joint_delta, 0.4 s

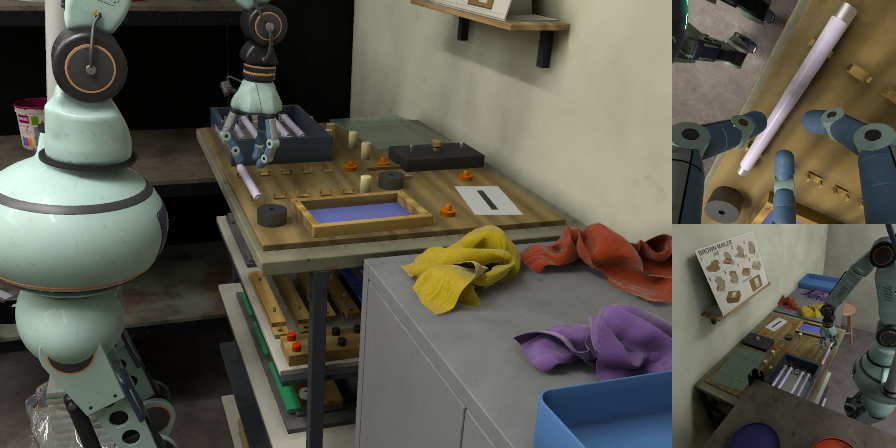R joints -3 8 141 1 31 2, 275 15 75, -9 1 -100, 100 -1 -9, 33, tips 0 -24 146, 22 13 147, -21 13 146. Torso joints 315. Base. Camera -3 -1356 495, 29 88 -37, 95 -30 3

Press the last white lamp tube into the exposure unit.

R496528503492468513501i500499499m499500500 B500500500
